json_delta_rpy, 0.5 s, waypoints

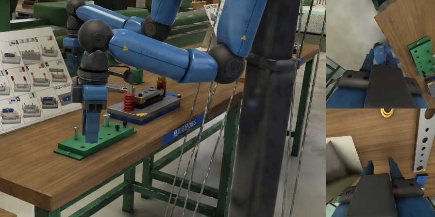R 373 -511 100, 0 1 -100, -74 -68 -1, 45. L 475 205 127, 3 0 -100, -6 -100 0, 37. Base. Camera 703 1227 529, -35 -89 -30, -94 35 7

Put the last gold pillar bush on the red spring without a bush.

{"right": {"position": {"x": 46.3, "y": -101.8, "z": -23.7}, "rotation": {"roll": -0.5, "pitch": 0.0, "yaw": -12.4}}, "left": {"position": {"x": 0.0, "y": 0.1, "z": -0.1}}}
